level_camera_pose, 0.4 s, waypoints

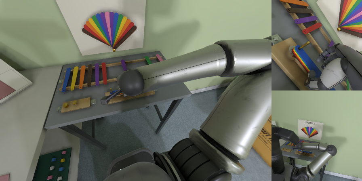R -58 352 273, -3 100 10, -34 -10 94, 14, tips 14 20 90, 14 58 92, 6 36 57, -9 35 50. Base. Camera 390, 0 79 61, 100 0 0
R485588318497600510466490594014t500500500i500500500m500500500r500500500 B500500500

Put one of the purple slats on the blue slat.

R486583323497600509451491587014i500501500m500500505r501499504
